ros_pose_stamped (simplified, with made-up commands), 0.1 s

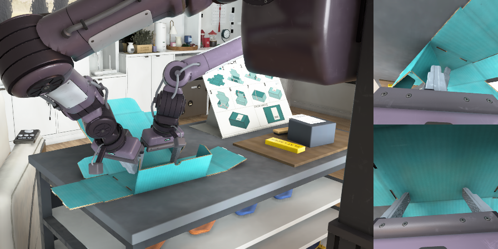R 543 -2 17, 34 -3 -94, 8 100 0, 110. L 465 131 63, 28 -58 -77, 91 42 1, 0. Base. Camera -388 679 462, 73 -62 -27, -64 -77 2
right_pose: {position: {x: 0.5432, y: -0.0019, z: 0.0174}, orientation: {x: 0.041, y: 0.984, z: -0.007, w: 0.175}}
right_gripper: {position: 0.1097}
left_pose: {position: {x: 0.4647, y: 0.1310, z: 0.0625}, orientation: {x: 0.505, y: 0.792, z: -0.181, w: 0.290}}
left_gripper: {position: 0.0000}
base: {forward: 0.0000, left: 0.0000, turn_left: 0.000}

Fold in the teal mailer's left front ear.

right_pose: {position: {x: 0.5426, y: -0.0026, z: 0.0093}, orientation: {x: 0.041, y: 0.984, z: -0.007, w: 0.173}}
left_pose: {position: {x: 0.4531, y: 0.1104, z: 0.0558}, orientation: {x: 0.505, y: 0.792, z: -0.182, w: 0.290}}
left_gripper: {position: 0.0001}
base: {forward: 0.0000, left: 0.0001, turn_left: 0.000}
